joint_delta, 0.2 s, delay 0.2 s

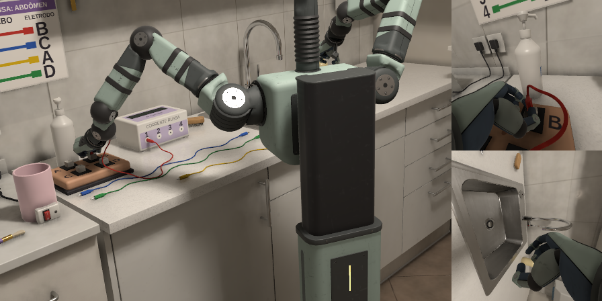R joints 170 32 16 117 33 0 -68, 526 -303 224, 32 -49 -81, 85 53 1, 12, tips 14 22 91, 15 57 91, 5 36 62, -9 33 55. L joints 138 30 -57 106 -46 27 27, 449 572 61, 62 -23 -75, -43 -90 -7, 1, tips 18 -29 90, 15 -48 92, 6 -37 53, -9 -36 47. Torso joints 722. Base. Camera -1279 609 614, 91 -25 -33, -29 -95 -8

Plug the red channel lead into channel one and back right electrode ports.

R502501499502500500499501t500499500i500500500m500500500r500500500 L505496497505500498501499t499480487i505520485m500500501r500500500 B500500500
